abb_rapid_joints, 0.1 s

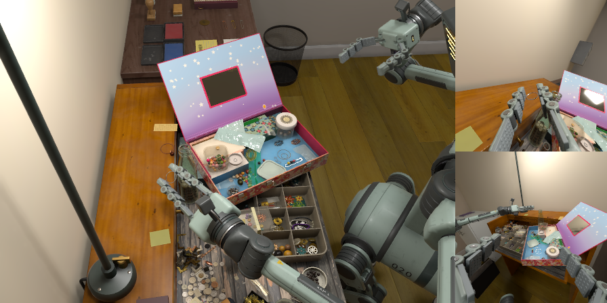R joints 61 24 -18 137 -98 80 39, 389 43 266, 27 93 -26, 88 -35 -32, 116. L joints 87 112 -83 109 -25 14 -32, 545 542 193, 98 -17 -5, -12 -85 51, 26. Torso joints 177. Camera 141 878 856, 41 -53 -75, -78 -62 1
T_ROB_R: MoveAbsJ [61.4,23.5,-18.5,136.7,-97.7,79.9,39.1], vmax, fine, tool0;
T_ROB_R: g_MoveTo 116.0;
T_ROB_L: MoveAbsJ [86.6,112.0,-82.7,109.2,-24.7,13.7,-32.1], vmax, fine, tool0;
T_ROB_L: g_MoveTo 26.3;
Set_torso [176.7];

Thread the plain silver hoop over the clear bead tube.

T_ROB_R: MoveAbsJ [63.8,18.2,-27.0,134.0,-107.1,77.3,39.5], vmax, fine, tool0;
T_ROB_R: g_MoveTo 76.0;
T_ROB_L: MoveAbsJ [78.6,113.6,-75.7,110.3,-18.4,14.5,-17.1], vmax, fine, tool0;
T_ROB_L: g_MoveTo 17.5;
